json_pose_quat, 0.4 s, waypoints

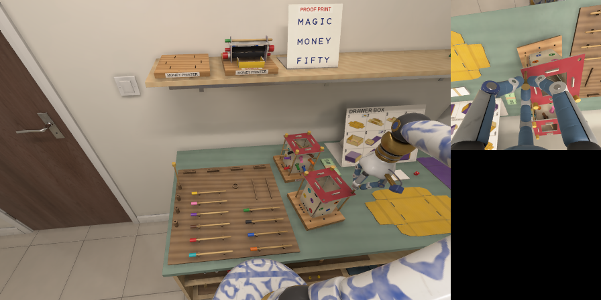R 409 -318 1026, 6 1 -100, 54 84 4, 9, tips 0 -13 146, 10 6 147, -12 7 146. Base. Head -2 43. Camera 23 148 1563, 73 -2 -68, -3 -100 0
{"arm": {"position": [0.409, -0.318, 1.026], "rotation": [0.027, 0.279, 0.960, 0.013], "gripper": 0.009, "thumb": [0.000, -0.013, 0.146], "index": [0.010, 0.006, 0.147], "middle": [-0.012, 0.007, 0.146]}, "base": [0.000, 0.000, 0.000], "head": [-0.029, 0.753]}

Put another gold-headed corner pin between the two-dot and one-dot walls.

{"arm": {"position": [0.409, -0.318, 1.006], "rotation": [0.029, 0.280, 0.960, 0.012], "gripper": 0.000, "thumb": [0.000, -0.003, 0.141], "index": [-0.004, -0.002, 0.139], "middle": [0.002, -0.001, 0.139]}, "head": [-0.030, 0.753]}
